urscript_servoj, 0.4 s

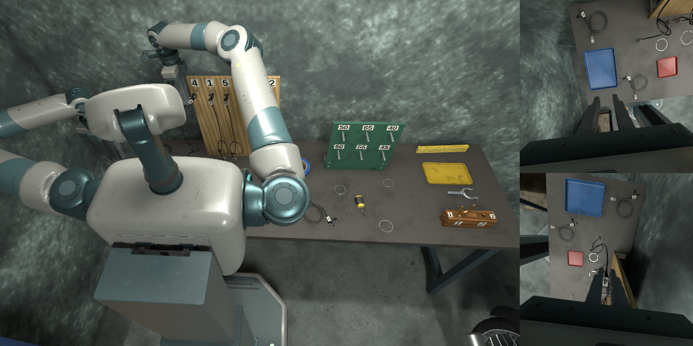R joints 112 -13 -115 58 124 -82 -27, 635 153 386, -2 -7 -100, 100 -1 -2, 14. L joints 106 77 -105 135 93 -88 58, 404 387 308, 0 0 -100, 0 -100 0, 30. Torso joints 839. Base. Camera -282 -230 1131, 60 7 -80, 6 -100 -5
servoj([1.9583, -0.2238, -2.0099, 1.0141, 2.1655, -1.4315, -0.4757]) # right
rq_move(227) # right
servoj([1.8431, 1.3505, -1.8288, 2.3640, 1.6165, -1.5366, 1.0048]) # left
rq_move(195) # left
set_torso([0.839])
set_base([0.000, 0.000, 0.0000])

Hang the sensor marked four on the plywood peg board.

servoj([1.9743, -0.2355, -2.0325, 1.0319, 2.1511, -1.4096, -0.4536]) # right
rq_move(255) # right
servoj([1.8417, 1.3497, -1.8296, 2.3636, 1.6149, -1.5353, 1.0053]) # left
set_base([0.000, 0.000, 0.0002])
